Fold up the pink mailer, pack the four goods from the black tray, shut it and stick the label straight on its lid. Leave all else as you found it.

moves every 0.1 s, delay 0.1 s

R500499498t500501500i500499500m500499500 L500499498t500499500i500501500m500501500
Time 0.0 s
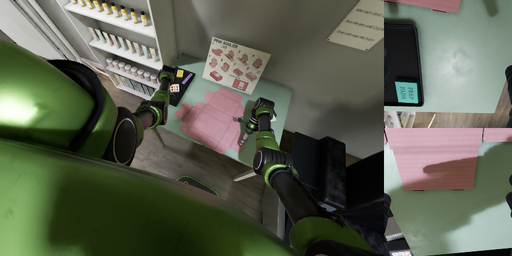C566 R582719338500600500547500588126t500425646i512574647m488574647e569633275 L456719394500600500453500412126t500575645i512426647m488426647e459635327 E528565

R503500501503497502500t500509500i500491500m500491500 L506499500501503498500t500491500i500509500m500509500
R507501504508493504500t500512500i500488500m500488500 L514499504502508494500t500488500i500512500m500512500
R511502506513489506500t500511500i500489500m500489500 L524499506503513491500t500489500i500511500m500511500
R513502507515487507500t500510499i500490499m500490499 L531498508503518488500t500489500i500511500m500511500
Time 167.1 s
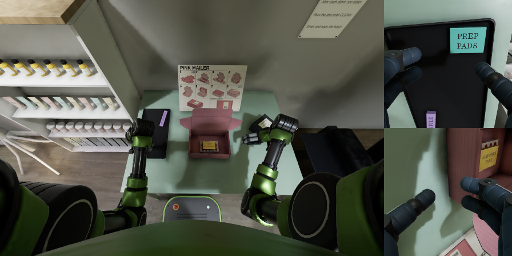C560 R574689335437577506423437497028t500477645i512522646m488522646e559655256 L430689329501600500401501515059t500539646i512463647m488463646e443656243 E500560

L489500498500495501500
L496499499
hold
hold
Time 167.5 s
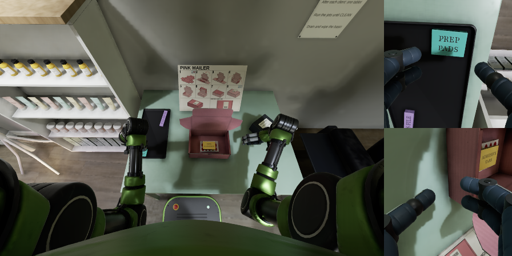C560 R574689335437577506423437497028t500477645i512522646m488522646e559655256 L424690328500600500400500506059t500539646i512463647m488463646e443656244 E500560

hold
L500512499t500505500i500495500m500495500
L500524499
L500534499m500495500
L500538499
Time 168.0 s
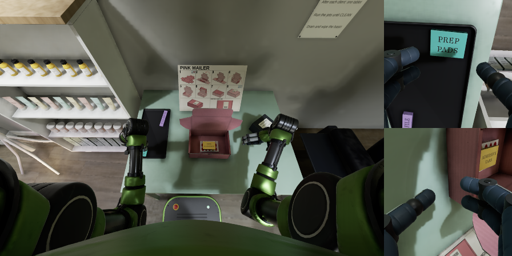C560 R574689335437577506423437497028t500477645i512522646m488522646e559655256 L424692328500600499400500506065t500542646i512460647m488460646e444656243 E500560

L500535499
L502530498501501500500
L504524498
L505519498
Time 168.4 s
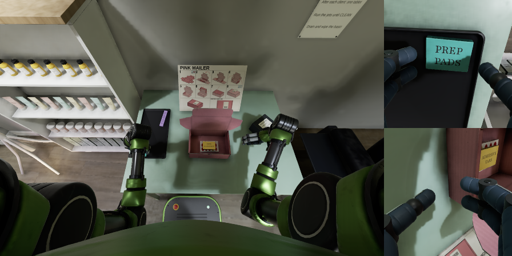C560 R574689335437577506423437497028t500477645i512522646m488522646e559655256 L424705328500600500400500506068t500544646i512458647m488458646e444656241 E500560

L504512499
L503506499
L504503499
L506502499t500499500
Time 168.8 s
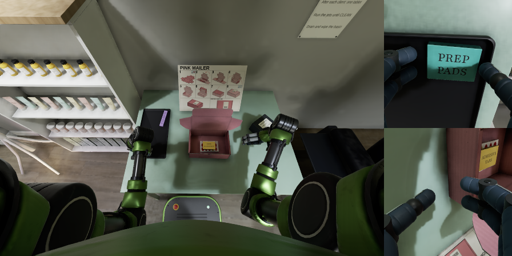C560 R574689335437577506423437497028t500477645i512522646m488522646e559655256 L425708328499600500400499506070t500545645i512458647m488458646e443656241 E500560

L508502499
L508501499
L503499499
L498499499
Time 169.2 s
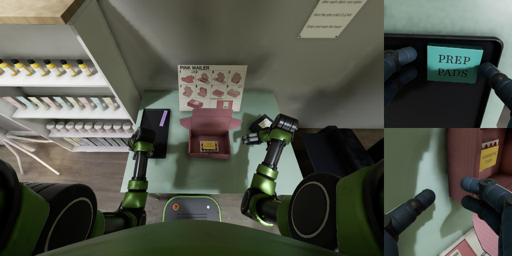C560 R574689335437577506423437497028t500477645i512522646m488522646e559655256 L428709328500600500400500507069t500544646i512458647m488458646e443656240 E500560

L495501499
L495503500
L496505500
L498506500
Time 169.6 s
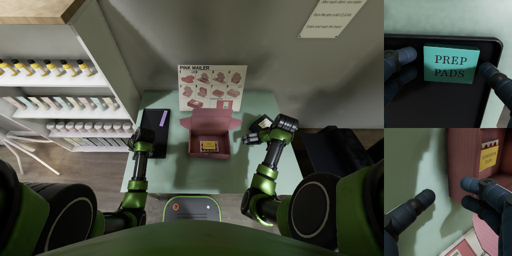C560 R574689335437577506423437497028t500477645i512522646m488522646e559655256 L427709328500600500400500507069t500544646i512458647m488458646e443656241 E500560

hold
hold
hold
Lt500496500i500504500m500504500
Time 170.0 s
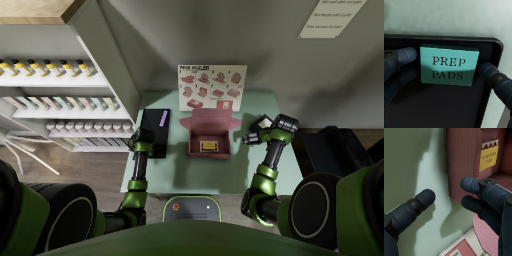C560 R574689335437577506423437497028t500477645i512522646m488522646e559655256 L426710328500600500400500507068t500543646i512458646m488458646e443656241 E500560

L499501499t500490500i500505500m500510500
Lt500494500m500505500
Lt500495500i500505500m500505500
Lt500500499i500505500m500500501
Li500505500
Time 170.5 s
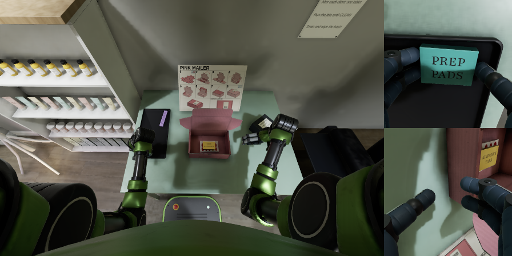C560 R574689335437577506423437497028t500477645i512522646m488522646e559655256 L426710328500600500400500507058t500538646i512462646m488463646e443656241 E500560

Li500505500
Lt500495500i500501500m500503500
Lt500487499i500506499m500508499
Lt500481497i500511498m500514498
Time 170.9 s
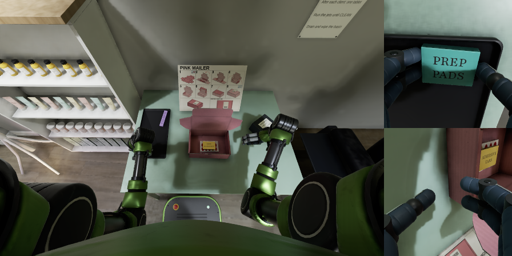C560 R574689335437577506423437497028t500477645i512522646m488522646e559655256 L426710328500600500400500507058t500539645i512464647m488463647e443656241 E500560

Lt500482496i500514497m500515497
Lt500483496i500516497m500517497
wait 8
L499500499
L499492499
L499483499
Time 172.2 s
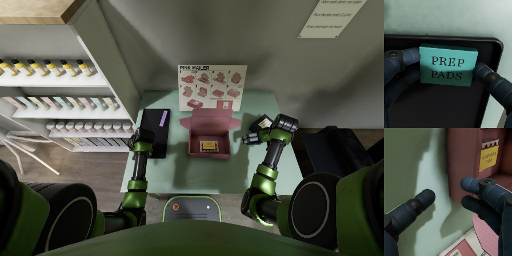C560 R574689335437577506423437497028t500477645i512522646m488522646e559655256 L426710328500600500400500507054t500535645i512464646m488464646e443656241 E500560

L499475499
L500470499
L500470498
L500473499
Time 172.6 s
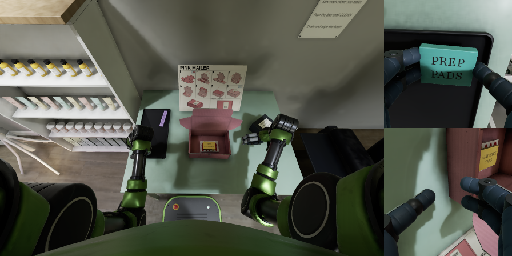C560 R574689335437577506423437497028t500477645i512522646m488522646e559655256 L426703328500600500400500507054t500535645i512464646m488464646e444656241 E500560

L499481499
hold
hold
L500498499
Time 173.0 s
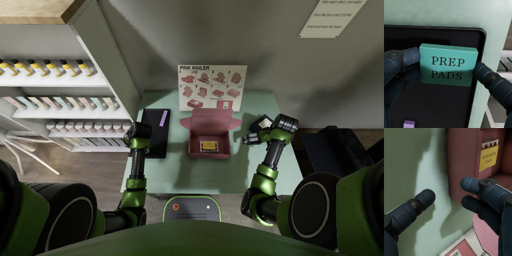C560 R574689335437577506423437497028t500477645i512522646m488522646e559655256 L426697328500600500400500507054t500535645i512464646m488464646e444656242 E500560

hold
hold
L514498500500506500500
L529497502500513500500
L546495503500522500500
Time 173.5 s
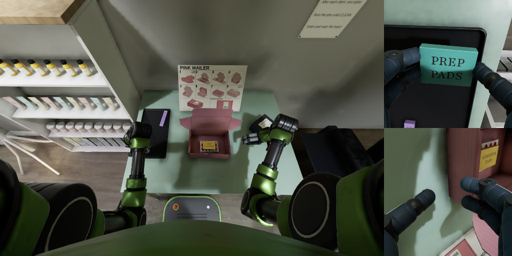C560 R574689335437577506423437497028t500477645i512522646m488522646e559655256 L428697328500600500400500509054t500535645i512464646m488464646e443656241 E500560

L557493504499528500500
L564491505499532500500
L568490506500533500500
L569489506500533500500
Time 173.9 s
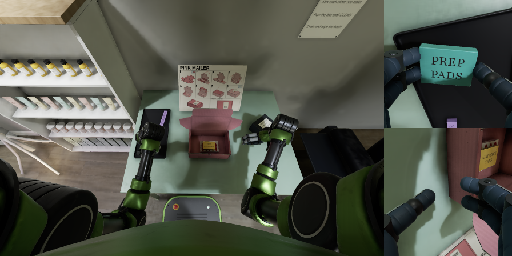C560 R574689335437577506423437497028t500477645i512522646m488522646e559655256 L446695330499600499408499538054t500535645i512464646m488464646e443656242 E500560

L570489506500533499500
L571489506500532499500
L571489507500531499500
L571489507500530499500
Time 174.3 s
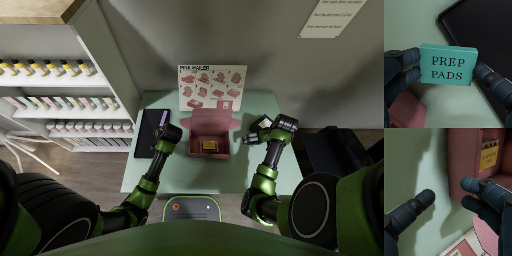C560 R574689335437577506423437497028t500477645i512522646m488522646e559655256 L468692332498600500427499568054t500535645i512464646m488464646e444656246 E500560

L571490507500529499500
L571491507499528499500
L571492507499528498500
L571495507500528498500
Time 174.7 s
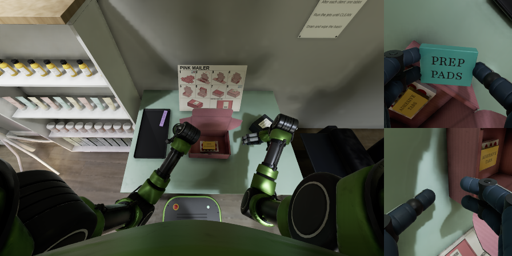C560 R574689335437577506423437497028t500477645i512522646m488522646e559655256 L487689335498600500448499585054t500535645i512464646m488464646e449656252 E500560

L570498507500528498500
L565502506500527499500
L559506506500525499500
L548509505501523499500
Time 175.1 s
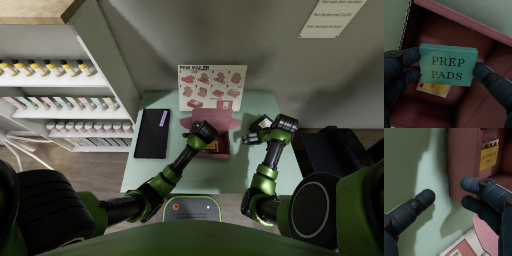C560 R574689335437577506423437497028t500477645i512522646m488522646e559655255 L512688338499600499480500598054t500535645i512464646m488464646e459653261 E500560

L536512503501519498500
L522518502501513498500
L511523501
L503528500500503499500
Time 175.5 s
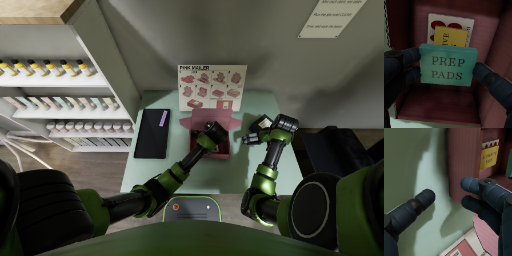C560 R574689335437577506423437497028t500477645i512522646m488522646e559655255 L522692339499600500498500600054t500535645i512464646m488464646e462652262 E500560

L500531499
L499528499
L499523499
L499514499
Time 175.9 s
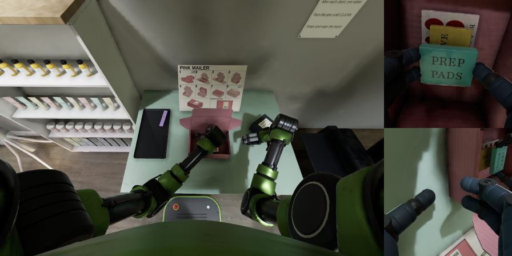C560 R574689335437577506423437497028t500477645i512522646m488522646e559655255 L524702339500600500501500600054t500535645i512464646m488464646e461653262 E500560

hold
hold
hold
Lt500487498i500511498m500512498
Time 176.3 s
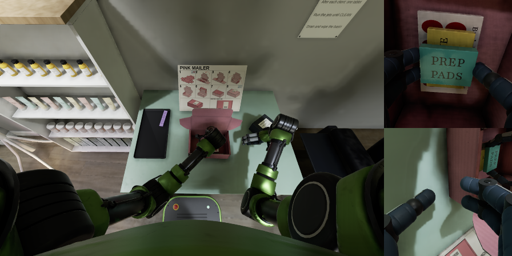C560 R574689335437577506423437497028t500477645i512522646m488522646e559655256 L524705339500600500501500600054t500535645i512464646m488464646e461653262 E500560

Lt500496500i500504500m500504500
Lt500501500i500499500m500499500
Lt500502500i500498500m500498500
Lt500503500i500497500m500497500
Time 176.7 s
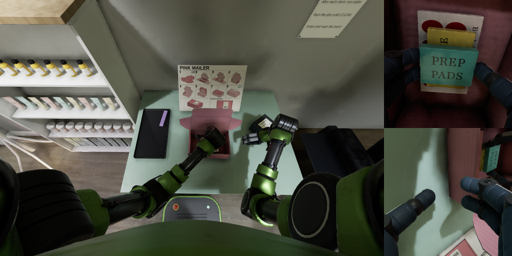C560 R574689335437577506423437497028t500477645i512522646m488522646e559655256 L524705339500600500501500600058t500537645i512462646m488463647e461653262 E500560

Lt500503500i500496500m500496500
Lt500506500i500495500m500495500
Li500497500
Lt500503500m500498500
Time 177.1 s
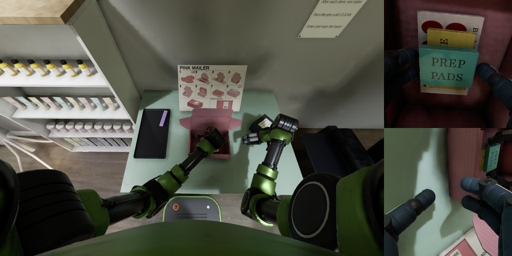C560 R574689335437577506423437497028t500477645i512522646m488522646e559655255 L524705339500600500501500600066t500542645i512459646m488459647e461653262 E500560

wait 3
L499497499
L499485499
L499472499
L500464499
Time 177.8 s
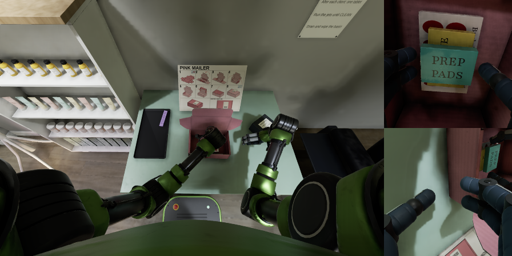C560 R574689335437577506423437497028t500477645i512522646m488522646e559655255 L524702339500600500501500600068t500543645i512458646m488458647e461653262 E500560

L498464499500499500500
L493471497500495500500
L485478496500489499500
L472484496500482499500
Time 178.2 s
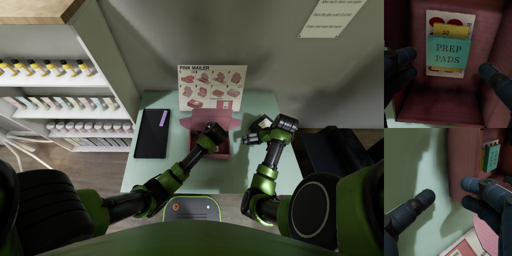C560 R574689335436577506423437497028t500477645i512522646m488522646e559655255 L522692338500600500496500600068t500543645i512458646m488458647e461653262 E500560

L459487497500477499500
L445489500499473499500
L435490504499471498500
L429491508499469498500
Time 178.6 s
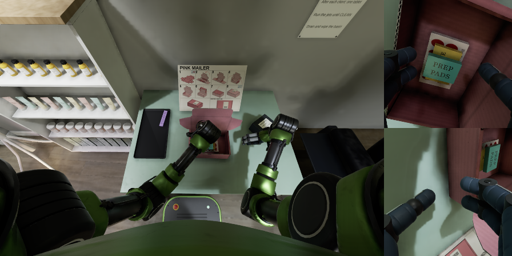C560 R574689335436577506423437497028t500477645i512522646m488522646e559655256 L510688338502600500473501596068t500543645i512458646m488458647e458654260 E500560

L427491513499468499500
L428492519499467500500
L430493525500466500500
L434495533500467500500
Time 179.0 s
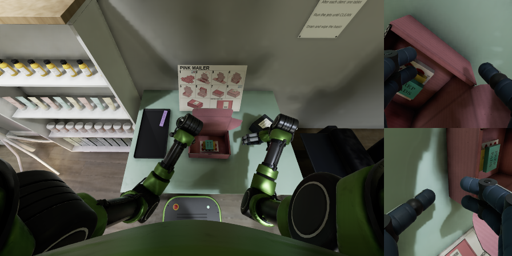C560 R574689335437577506423437497028t500477645i512522646m488522646e559655256 L488686343504600500442503581068t500543645i512458646m488458647e452655258 E500560

L438497540500467501500
L444499548499469501500
L449502554499471502500
L455504559499473502500
